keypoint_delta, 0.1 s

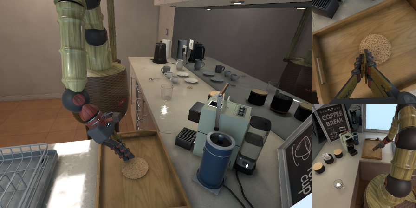R -84 481 487, 56 83 1, -11 9 -99, 0. Camera 520, 2 47 88, 100 -5 0

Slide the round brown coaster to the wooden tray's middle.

R500501501501501499501501499
